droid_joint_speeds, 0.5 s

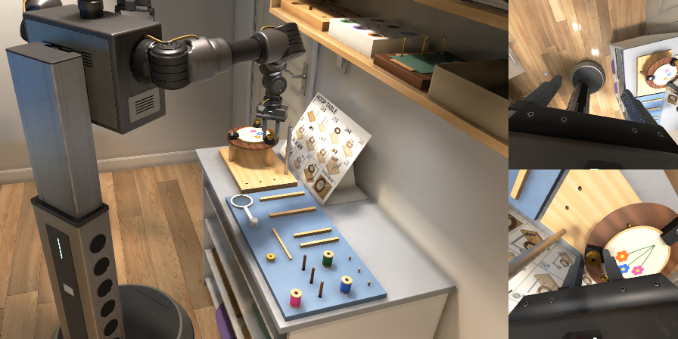R joints 95 25 -127 79 -57 11 -51, 587 -276 160, -1 0 -100, -29 96 0, 35. L joints 143 31 -117 122 -69 39 -157, 420 222 498, 0 0 -100, 42 -91 0, 110. Torso joints 847. Base. Camera -809 -1058 930, 74 45 -50, 54 -84 5

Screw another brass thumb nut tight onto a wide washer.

[0.01, 0.00, -0.01, 0.01, 0.01, -0.01, -2.03, 0.68, 0.00, 0.00, 0.00, 0.00, 0.00, 0.00, 0.00, 0.00, 0.001, 0.000, 0.000, 0.000]
